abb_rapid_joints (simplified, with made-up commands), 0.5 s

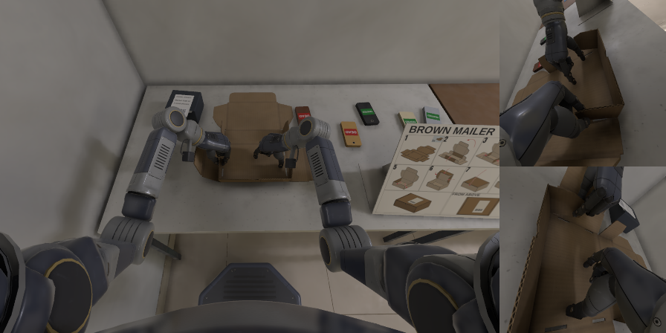R joints -1 25 -5 70 34 -76 -63, 519 -66 16, 1 0 -100, 41 91 0, 54, tips 15 -1 125, 15 95 126, 6 43 74, -10 40 66, -21 39 59. L joints 20 30 -32 72 49 -85 -61, 494 98 45, -8 -1 -100, -28 96 2, 0, tips 14 -39 123, 18 -51 125, 7 -44 64, -10 -41 57, -22 -41 52. Torso joints 617. Base. Head 0 59. Camera 97 1 682, 51 0 -86, 0 -100 0
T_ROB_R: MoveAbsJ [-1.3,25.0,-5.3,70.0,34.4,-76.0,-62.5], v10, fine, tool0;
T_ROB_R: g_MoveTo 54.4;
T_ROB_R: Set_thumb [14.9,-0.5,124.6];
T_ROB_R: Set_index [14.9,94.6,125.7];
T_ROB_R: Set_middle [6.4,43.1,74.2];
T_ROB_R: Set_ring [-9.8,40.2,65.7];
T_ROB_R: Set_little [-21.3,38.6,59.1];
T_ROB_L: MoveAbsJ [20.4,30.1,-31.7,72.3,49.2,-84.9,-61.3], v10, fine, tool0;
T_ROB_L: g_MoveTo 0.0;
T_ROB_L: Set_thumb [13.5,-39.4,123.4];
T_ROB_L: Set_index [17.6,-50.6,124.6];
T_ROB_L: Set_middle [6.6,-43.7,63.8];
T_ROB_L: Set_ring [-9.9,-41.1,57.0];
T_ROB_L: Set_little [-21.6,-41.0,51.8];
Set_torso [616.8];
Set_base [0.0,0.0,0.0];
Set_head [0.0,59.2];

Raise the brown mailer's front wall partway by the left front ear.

T_ROB_R: MoveAbsJ [-1.0,23.9,-4.9,68.7,35.6,-74.6,-64.2], v20, fine, tool0;
T_ROB_R: g_MoveTo 39.5;
T_ROB_R: Set_thumb [20.5,4.3,125.4];
T_ROB_R: Set_index [15.5,92.8,125.9];
T_ROB_R: Set_middle [6.4,43.1,74.3];
T_ROB_R: Set_ring [-9.9,40.0,65.3];
T_ROB_R: Set_little [-20.8,38.7,58.6];
T_ROB_L: MoveAbsJ [21.7,27.9,-31.8,78.1,47.5,-86.2,-59.9], v50, fine, tool0;
T_ROB_L: Set_thumb [19.7,-61.3,114.5];
T_ROB_L: Set_index [20.6,-31.6,114.9];
T_ROB_L: Set_middle [6.6,-45.5,62.2];
T_ROB_L: Set_ring [-9.9,-42.3,56.0];
T_ROB_L: Set_little [-21.4,-41.4,51.5];
Set_torso [615.8];
Set_base [0.0,-0.1,0.0];
